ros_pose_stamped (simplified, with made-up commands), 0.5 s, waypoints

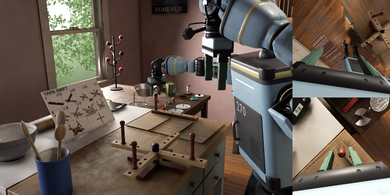R 364 -812 142, 8 -24 -97, -92 -38 2, 46. L 307 272 464, 0 0 -100, 0 -100 0, 110. Base. Camera 554 1053 645, -7 -96 -27, -100 8 -3
right_pose: {position: {x: 0.3641, y: -0.8121, z: 0.1423}, orientation: {x: 0.826, y: -0.550, z: 0.099, w: 0.076}}
right_gripper: {position: 0.0464}
left_pose: {position: {x: 0.3071, y: 0.2722, z: 0.4636}, orientation: {x: 1.000, y: 0.000, z: 0.001, w: 0.000}}
left_gripper: {position: 0.1100}
base: {forward: 0.0000, left: 0.0000, turn_left: 0.000}

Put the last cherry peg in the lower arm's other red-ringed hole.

right_pose: {position: {x: 0.3642, y: -0.8124, z: 0.1283}, orientation: {x: 0.826, y: -0.550, z: 0.099, w: 0.076}}
left_pose: {position: {x: 0.3075, y: 0.2726, z: 0.4634}, orientation: {x: 1.000, y: 0.001, z: 0.000, w: 0.000}}
base: {forward: -0.0001, left: -0.0001, turn_left: 0.000}
